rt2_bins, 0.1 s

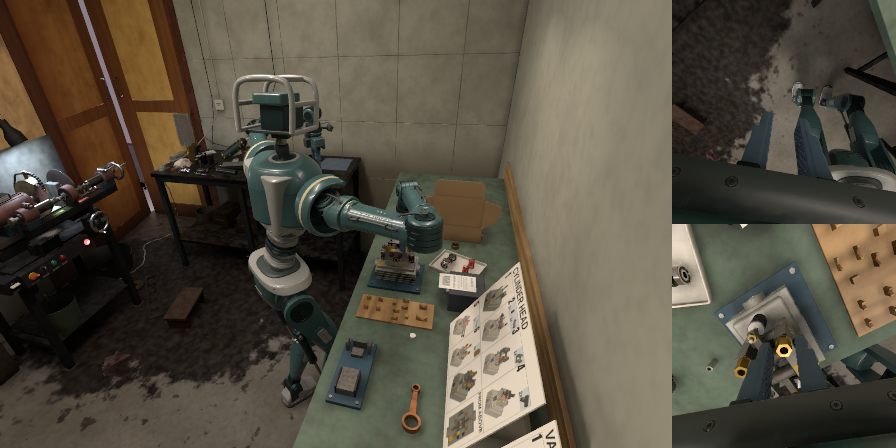R 306 -281 155, -1 0 -100, -92 -39 1, 24. L 298 280 291, 1 0 -100, -12 -99 0, 24. Base. Camera -437 -1073 882, 44 74 -51, 84 -54 -6

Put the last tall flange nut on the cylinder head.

0 129 125 144 127 127 127 200 128 128 128 128 128 128 199 128 128 128
